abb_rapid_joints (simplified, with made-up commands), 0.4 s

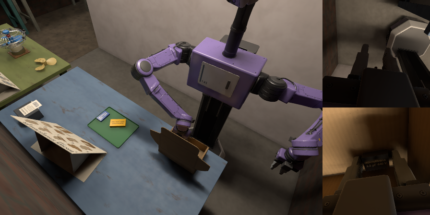R joints 99 17 51 114 -81 -62 112, 355 -44 23, 0 0 -100, 1 -100 0, 59. L joints 100 118 77 135 -61 -110 54, 290 440 173, 0 0 -100, 0 -100 0, 30. Torso joints 775. Base. Camera 895 175 1017, -53 -36 -77, -58 81 2
T_ROB_R: MoveAbsJ [98.9,17.3,50.5,113.8,-80.7,-62.1,112.3], v10, fine, tool0;
T_ROB_R: g_MoveTo 58.7;
T_ROB_L: MoveAbsJ [99.7,117.8,76.7,135.5,-61.3,-109.6,53.7], v10, fine, tool0;
T_ROB_L: g_MoveTo 30.1;
Set_torso [774.9];
Set_base [0.0,0.0,0.0];

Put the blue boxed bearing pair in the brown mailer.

T_ROB_R: MoveAbsJ [102.3,18.3,51.8,116.3,-77.4,-63.6,112.3], v40, fine, tool0;
T_ROB_L: MoveAbsJ [99.7,117.8,76.6,135.5,-61.3,-109.5,53.6], v10, fine, tool0;
